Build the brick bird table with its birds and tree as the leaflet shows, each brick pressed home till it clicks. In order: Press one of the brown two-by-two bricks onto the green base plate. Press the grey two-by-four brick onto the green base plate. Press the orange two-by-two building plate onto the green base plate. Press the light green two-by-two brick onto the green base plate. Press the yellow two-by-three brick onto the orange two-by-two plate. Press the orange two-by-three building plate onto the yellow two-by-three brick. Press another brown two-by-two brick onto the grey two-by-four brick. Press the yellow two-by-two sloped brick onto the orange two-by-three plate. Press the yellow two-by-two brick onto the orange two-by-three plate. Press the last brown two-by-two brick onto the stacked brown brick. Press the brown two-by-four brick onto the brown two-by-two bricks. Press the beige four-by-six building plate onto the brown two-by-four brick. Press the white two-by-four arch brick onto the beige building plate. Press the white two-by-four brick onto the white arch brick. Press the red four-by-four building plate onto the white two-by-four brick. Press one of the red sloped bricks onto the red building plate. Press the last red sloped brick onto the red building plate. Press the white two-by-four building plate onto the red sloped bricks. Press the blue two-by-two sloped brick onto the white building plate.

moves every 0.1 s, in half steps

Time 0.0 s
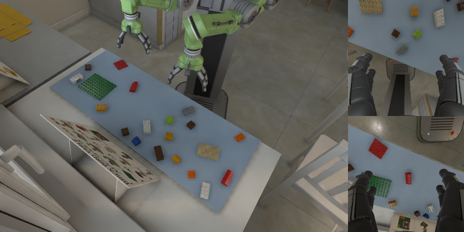C554 R459673484500600500597500476126t518426647i518574647m482574647r482426647e516633531 L522663417500600500403500524126t518574647i518426647m482426647r482574647e575615471

R502498501 L503498503
R503496487499500502500 L513496490500494500500
R504492464496502502500e486496486 L527494473500486500500
R503486433490504502500e478496477 L549490450500466500500
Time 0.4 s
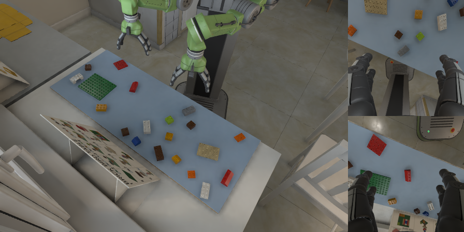C554 R459672479500600498597500475126t518426647i518574647m482574647r482426647e514633530 L525662413500600500401500516126t518574647i518426647m482426647r482574647e576615469

R505478406486504504500 L567484431500444500500
R506468389482506506500 L578478421500424500500
R506456383476508507500 L577472419500414500500
R504450384472508508500 L576472420498410499500
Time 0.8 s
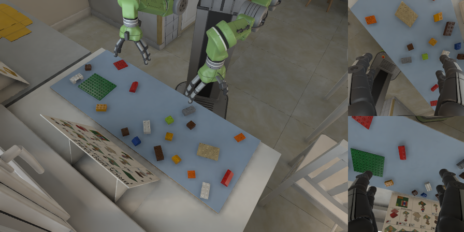C554 R460665454495599485596500471126t518426647i518574647m482574647r482426647e508634521 L541658396500600501408500460126t518574647i518426647m482426647r482574647e581613461

R504444384471510510500 L578468421498410499500
R506444386474510510500 L579468420498412499500
R506444386475508508500 L581470417498414499500
R505456393479506506500 L578480421498430499500
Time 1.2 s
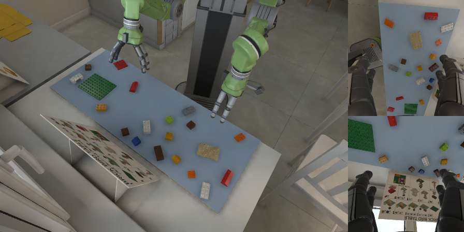C554 R461654429488594469594500465126t518426647i518574647m482574647r482426647e503634508 L558652379500600500450500413126t518574647i518426647m482426647r482574647e586608449

R505474409486504504500 L566494435497456500500
R504492436 L547506456499478502500
R501502464 L528508476
R499504486 L513504490
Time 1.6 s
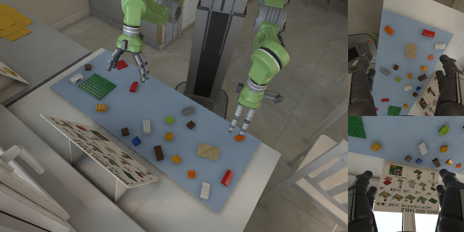C554 R462653416486593466593500463126t518426647i518574647m482574647r482426647e500632499 L567653370500600501464501407126t518574647i518426647m482426647r482574647e591605442

R501500498
L502496504498500499500
hold
hold
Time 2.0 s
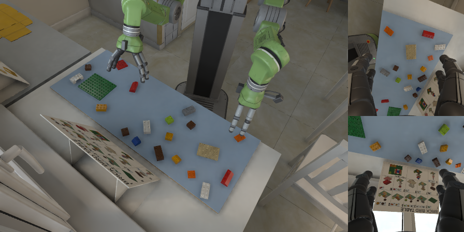C554 R462653417487593465593500464126t518426647i518574647m482574647r482426647e500632499 L567653370500600500464500407126t518574647i518426647m482426647r482574647e591605442

hold
hold
L502498504
R502496504
hold
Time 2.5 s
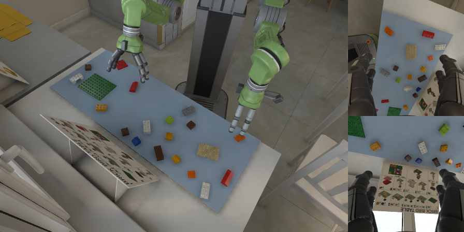C554 R462653416486593465593500464126t518426647i518574647m482574647r482426647e500632499 L567653370500600500464500407126t518574647i518426647m482426647r482574647e591605442

hold
hold
R502500501
R502508501e500506500 L502506504e500508497
R500520503e500520500 L502520504e500522497
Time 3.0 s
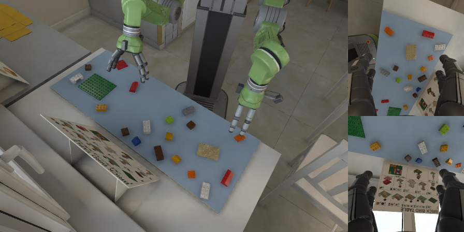C554 R462654416486593465593500464126t518426647i518574647m482574647r482426647e500633499 L567654370500600500464500407126t518574647i518426647m482426647r482574647e591606442

R502534504e500534500 L502536504e500534497
R502546501e500542500 L502548501e500540497
R502548501e500544500 L502548501e500542497
R502546501e500544500 L503544503e500542500
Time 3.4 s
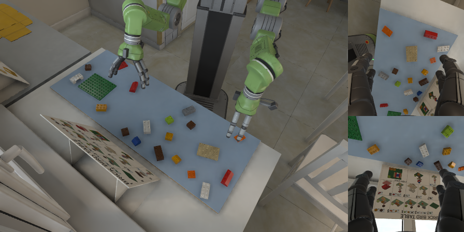C554 R462663417486593465593500464126t518426647i518574647m482574647r482426647e501641499 L567663370500600500464500407126t518574647i518426647m482426647r482574647e591614442

R502540501e500542497 L502538504e500540500
R503538503e500540497 L502538504e500540497
R503536503e500540497 L500538503e500540497
R500540503e500542497 L502540501e500540497
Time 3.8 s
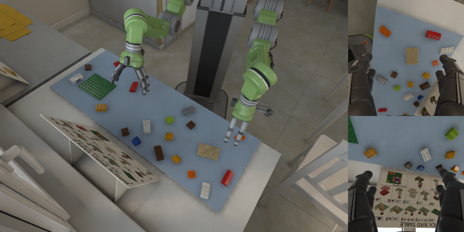C554 R462672417486593465593500464126t518426647i518574647m482574647r482426647e501650499 L567672370500600500464500407126t518574647i518426647m482426647r482574647e591623442

R500540500e498542496 L502540501e500540497
R502542501e500542497 L503540503e500540497
R502540501e500542497 L502540504e498540499
R500534503e498540496 L502534504e500536497
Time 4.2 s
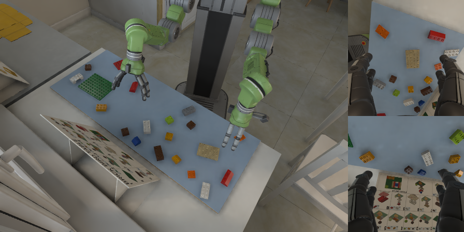C554 R462681416486593465593500464126t518426647i518574647m482574647r482426647e501659499 L567681370500600500464500407126t518574647i518426647m482426647r482574647e591632442

R500522503e497532495 L500524503e498530496
hold
hold
hold
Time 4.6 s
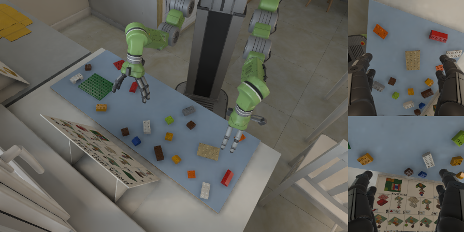C554 R462684416486593465593500464126t518426647i518574647m482574647r482426647e500663499 L567684370500600500464500407126t518574647i518426647m482426647r482574647e591636442

R503500503
L503500503
R504500501t500503500i500498500m500497500r500502500
R514494499t500508500i500492500m500492500r500508500
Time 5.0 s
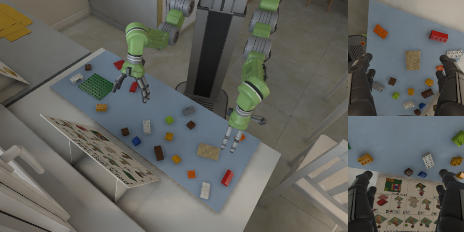C554 R462684417486593465593500464126t518427647i518573647m482573647r482427647e501663499 L567684370500600500464500407126t518574647i518426647m482426647r482574647e591636442

R529490496503498500500t500512500i500488500m500488500r500512500
R549492491504494498500t500511500i500489500m500489500r500511500
R563498487507492498500t500508500i500489500m500489500r500511500
R571504486510492498500t500506500i500489500m500489500r500511500
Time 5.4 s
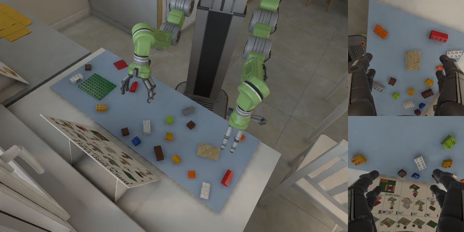C554 R471683415488594468594500467103t518440647i518560647m482559647r482440647e503662497 L567684370500600500464500407126t518574647i518426647m482426647r482574647e591636442

R575510484511490496500t500504500i500489500m500489500r500511500
R575516484512488495500t500505500i500489500m500489500r500511500
R574520486512488495500t500507500i500489500m500489500r500511500
R572522484514488496500t500508500i500489500m500489500r500511500
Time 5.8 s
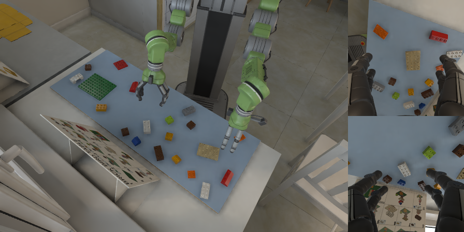C554 R487687412493597476597500474083t518447647i518546647m482546647r482454647e508661494 L567685370500600500464500407126t518574647i518426647m482426647r482574647e591636442

R572522484514488496500t500509500i500489500m500489500r500511500
R574524486514486496500t500509500i500488500m500488500r500512500
R574526486514486496500t500509500i500488500m500488500r500512500
R571528486514488496500t500508500i500488500m500488500r500512500
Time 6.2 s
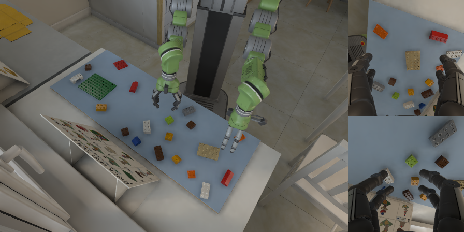C554 R503692408497599486599501484059t518458647i518533647m482533647r482467647e513659489 L567684370500600500464500407126t518574647i518426647m482426647r482574647e591636442

R571528486513488497500t500511500i500494500m500494500r500506500
R571530486513488497500t500512499i500494499m500495499r500506499
R570530485513490497500t500512500
R568532486510490498500t500503499i500491498m500491498r500509498
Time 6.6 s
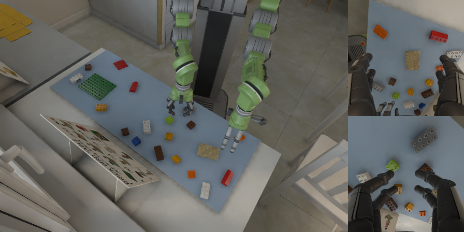C554 R518699405499600496600501492037t518472647i518525646m482525646r482475646e518657483 L567684370500600500464500407126t518574647i518426647m482426647r482574647e591636442

R567532488507492498500t500511496i500479493m500479493r500521493
R557528490504496498500t500501500i500499500m500500501r500501500
R545522493t500510498i500493498m500493498r500507498
R528516497t500498503i500512504m500511504r500488504
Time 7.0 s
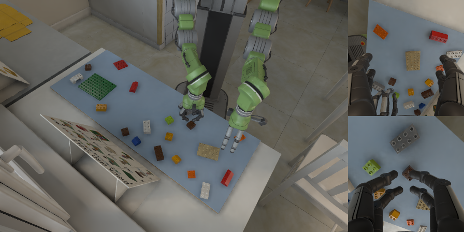C554 R530706403500600501600500495022t518478645i518515644m482516645r482485644e523656479 L567685370500600500464500407126t518574647i518426647m482426647r482574647e591636442

R516508500t500498501
R504502501
hold
Rm500502500
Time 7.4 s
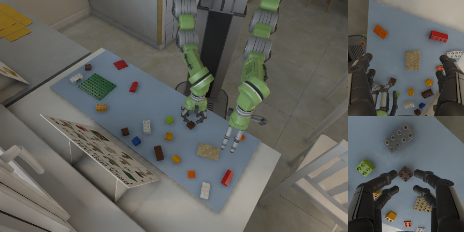C554 R532707403500600500600500495031t518476646i518523647m482523647r482477647e524657479 L567685370500600500464500407126t518574647i518426647m482426647r482574647e591636442

hold
hold
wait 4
R498516499500498500500
R497534497
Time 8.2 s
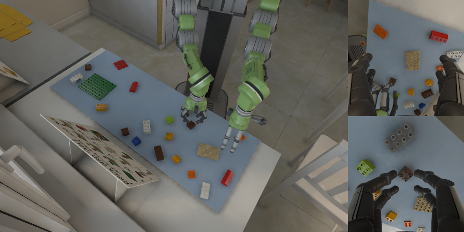C554 R532708402500600500600500496032t518476646i518524647m482524647r482476647e523657478 L567684370500600500464500407126t518574647i518426647m482426647r482574647e591636442

R498538499
R500530500
R499524502
R499522504t500502500i500497500m500497500r500503500
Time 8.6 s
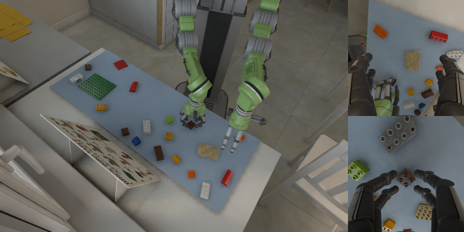C554 R532716402500600500600500496032t518476646i518524647m482524647r482476647e523659478 L567685370500600500464500407126t518574647i518426647m482426647r482574647e591636442

R500516503t500505500i500494500m500494500r500505500
R500510503r500506500
Rt500504500i500494500m500494500r500506500
Rt500504500i500494500m500494500r500506500
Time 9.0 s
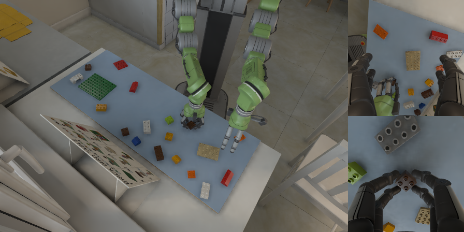C554 R532718402500600500600500496021t518481646i518518647m482518647r482482647e523660479 L567685370500600500464500407126t518574647i518426647m482426647r482574647e591636442

Rt500504500i500494500m500494500r500506500
Rt500504501i500494500m500494500r500506500
Rt500504501i500494500m500494500r500506500
Rt500505500i500499499m500499499r500501499
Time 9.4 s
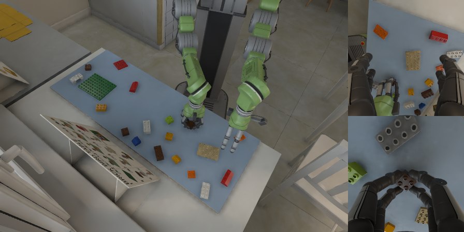C554 R532718402500600500600500496011t518485647i518513647m482513648r482486648e523660479 L567685370500600500464500407126t518574647i518426647m482426647r482574647e591636442

Rt500502499i500497499m500497499r500504499
Rt500513494i500480491m500480491r500520491
R499492502t500523488i500465480m500465480r500535480
R499484502t500523488i500466480
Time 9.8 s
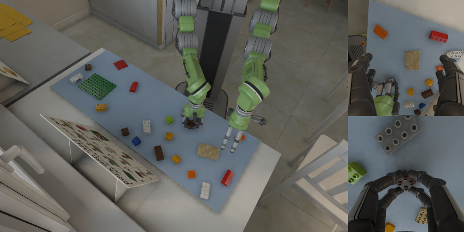C554 R532718402500600500600500496007t519488646i518511647m482509646r482489647e523660479 L567685370500600500464500407126t518574647i518426647m482426647r482574647e591636442

R500470503m500471482
R496460505m500472483r500531481
R466456516
R432456529500498500500t498524486i500464476m500469480r500535477 L498496506t500497500i500503500m500503500r500497500
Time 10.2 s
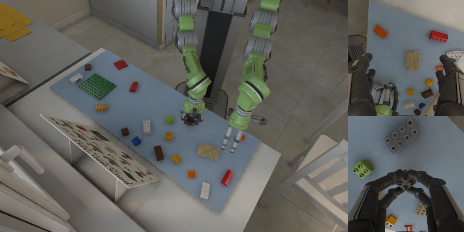C554 R529710403500600500600500496006t520489646i518511647m482508646r482489646e522659480 L567685370500600500464500407126t518574647i518426647m482426647r482574647e591636442

R401462545500496500500t498527484i500460472m500465476r500539473 L492492516500498500500t500492500i500509500m500509500r500491500
R381468553502494501500t498529482i500457469m500462473r500542470 L481488529500494500500t500488500i500512500m500512500r500488500
R370476557502494501500i500457468 L470492545500486500500t500489500i500511500m500511500r500489500
R369484555502494501500i500458469 L463500558500480500500t500492500i500511500m500511500r500489500
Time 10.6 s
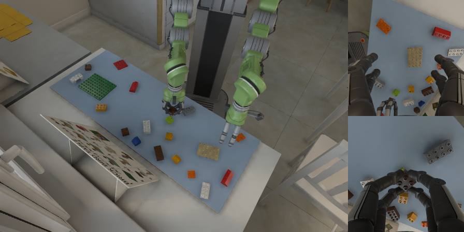C554 R505704412500600499600500500005t520489646i518510646m482508646r482490646e513660488 L564683375500600500469500405108t518562647i518438647m482438647r482562647e590639445

R368490557502494501500 L459510565500474500500t500494500i500511500m500511500r500489500
R368494557502492501500 L458516567500468500500t500495500i500511500m500511500r500489500
R370496557502492501500 L458522567500464500500t500495500i500511500m500511500r500489500
R369500558502492501500 L458526567501464498500t500493500i500511500m500511500r500489500
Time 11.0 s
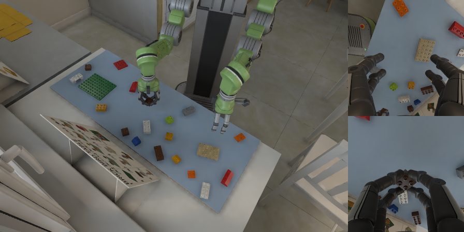C554 R477702423501600499600499505005t520489645i518511646m482508646r482490646e503660494 L554686388500600499491499400088t518555647i518451647m482451647r482549647e587647455

R369502558502492501500e472498508 L458528567503462500500t500492500i500511500m500511500r500489500e488524540
R370504557502492501500 L458528567502462501500t500491500i500512500m500512500r500488500
R369506555502492501500 L459530565500462500500t500491500i500512500m500512500r500488500
R369508558500492503500e466496500 L461534563500464500500t500491500i500505500m500505500r500495500e491528536
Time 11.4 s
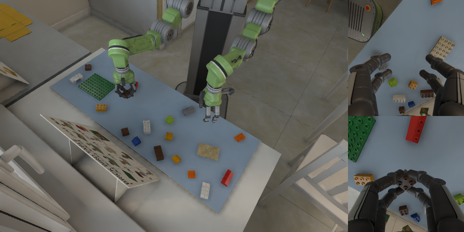C554 R449703435501600500599499511005t520489645i518511646m482508646r482490646e492658497 L545693402500600499519499402064t518545647i518464647m482464647r482536647e584654464

R370508557500492503500 L461534563502464501500t500492500i500505500m500505500r500495500
R370508557502492501500 L462534562502466501500t500489500i500504500m500504500r500496500
R370510557500494503500 L462538562502470501500t500497500i500508499m500508499r500493499
R373514556500494503500 L463536560500476500500t500486497i500523494m500523494r500477494
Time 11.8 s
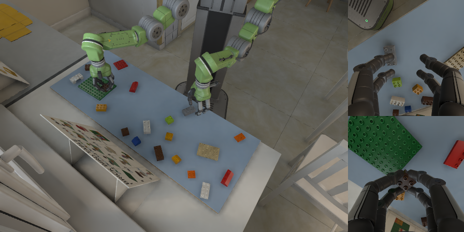C554 R421706446501600500599499517005t520489645i518511646m482508646r482490646e478654497 L536700415500600499542499409048t518534647i518470647m482470647r482530647e583660472

R373516556500494503500 L471532551500484500500t500496500i500500499m500500499r500499500
R376518553e418446502 L478526539i500495501m500495501r500505501
R395518546497498503500 L487518525502498501500
R418514536i501458468m501462473r501542469 L493510515
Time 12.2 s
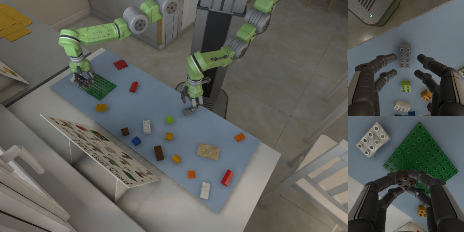C554 R396710456502600500598498520005t520489645i518511646m482508645r482490646e460644497 L530706423500600499549499413041t518529647i518472646m482472646r482528646e582664477

R447510524i501458468m501462473r501542469 L499504507
R471504513i501458468m501462473r501542469 Li500499500m500499500
R491500505i501458468m501462473r501542469
R500498503500500503500t498526485i501460472m501465477r501539473
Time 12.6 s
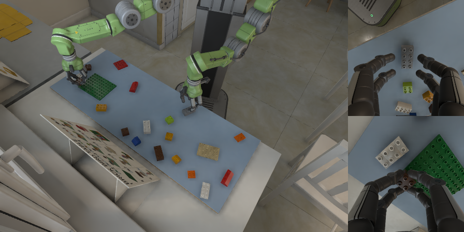C554 R387712460501600500598499520005t520489645i518511646m482508645r482490646e454639497 L530707424500600500549500413043t518530647i518471647m482471647r482530647e582664477

Rt498520490i502467480m502473485r502532481
Ri502467480m502473485r502531481
Ri502467480m502473485r502532481
Ri502467479m502473484r502532481
R504496501i502467479m502473484r502532481
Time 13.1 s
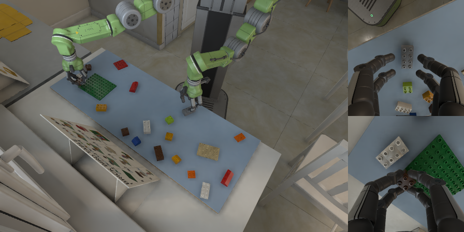C554 R387712460500600500598500520006t520489646i518511646m482509646r482490646e455640498 L530707424500600500549500413043t518530647i518470647m482470647r482530647e582664477

R506496499i502467479m502473485r502532481
Ri502467479m502473485r502532481
Ri502467479m502473485r502532481
Ri502467479m502473485r502532481
Ri502467479m502473485r502532481
R503500503i502467479m502473485r502532481
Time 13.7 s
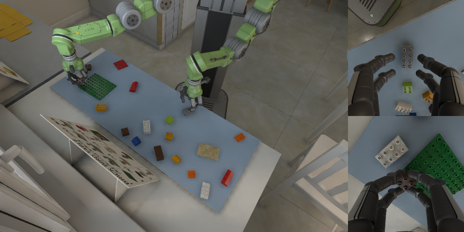C554 R388712459500600500598500520006t520489646i518511646m482509646r482490646e455640497 L530707424500600500549500413043t518530647i518470647m482470647r482530647e582664477

R504508501500500497500i502467479m502473485r502532481
R506512499498500496500i502467479m502473485r502532481
R503512500i502467479m502473485r502532481
R503510503t497521489i502467479m502473485r502532481
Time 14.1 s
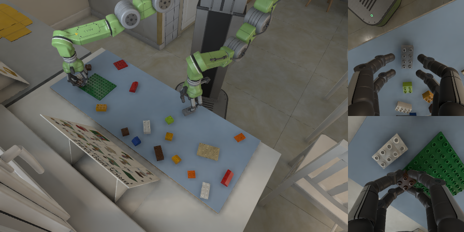C554 R388715459502600499598498520006t520489646i518511646m482509646r482490646e453639497 L530707424500600500549500413043t518530647i518470647m482470647r482530647e582664477

R503508503i502467479m502473485r502532481
R504504501500500500500i502467479m503473485r502532481
Rt498522488i502465477m503471483r502533479
Rt498525485i502461473m502467479r502537475
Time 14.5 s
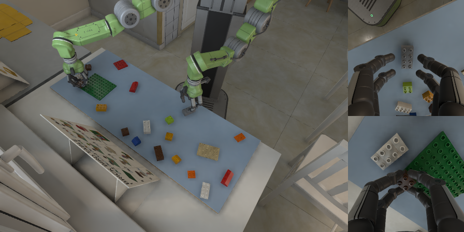C554 R388716459502600499598498520006t519488646i518510646m482509646r482490646e453638497 L530707424500600500549500413043t518530647i518470647m482470647r482530647e582664477

Rt498528483i502458469m502464475r502540471
Rt498529482i502457467m502462474r502542469
Ri502457468m502462474r502542469
Rt498526484i502460471m502465477r502539473
R503504503t498528483i502457468m502462474r502541470
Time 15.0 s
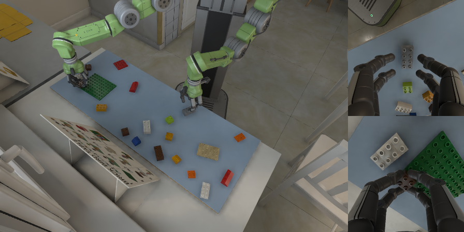C554 R388716459502600499598498520005t519489646i518510646m482509646r482490646e453638497 L530707424500600500549500413043t518530647i518470647m482470647r482530647e582664477

R503512503i502457468m502462474r502542470
R503518503i502457468m502462474r502541470
R503522503i502457468m502462474r502541470
R503520503i502457468m502462474r502541470
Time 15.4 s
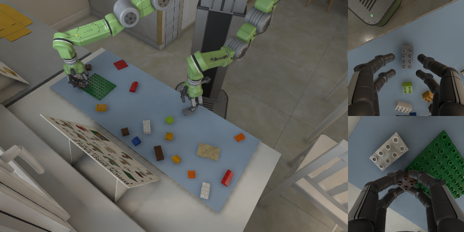C554 R388717459502600499598498520005t519489645i518511646m482509646r482490646e452637496 L530707424500600500549500413043t518530647i518470647m482470647r482530647e582664477

R503522503t499528483i500458470m500460471
hold
hold
R505512504 L498526496
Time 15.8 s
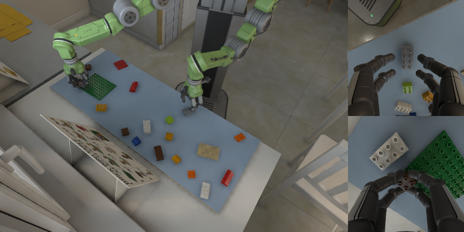C554 R388717459502600499598498520005t520490645i518511646m482509646r482490646e451636496 L530707424500600500549500413043t518530647i518470647m482470647r482530647e582664477

R505502504t499522488i500466479m500468480r500533479 L498552493500498500500
R503498503t500508497i500487495m500488495r500513495 L498552496
R503496503t500499500i500501500m500501500r500500501 L502536501t500496500i500503500m500503500r500497500
Rm500501500r500499500 L505522504t500491500i500508500m500508500r500492500
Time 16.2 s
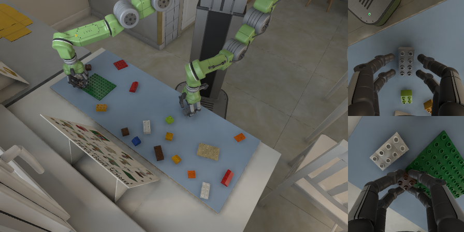C554 R388717459502600499598498520007t520488646i518512647m482510646r482489647e453638496 L529717423500600500550500413042t518529647i518471647m482471647r482529647e582667477

Rt499498500i500501500m500501500r500498500 L503512503t500487500i500512500m500512500r500488500
Rt499498500i500501500m500502500r500498499 Lt500489500i500512500m500512500r500488500
Rt499494500i500506500m500507500r500493500 Lt500499500i500501500m500502500r500495500
R503490503t499488500i500512499m500514500r500487499 Lt500492496i500511496m500510496r500491496
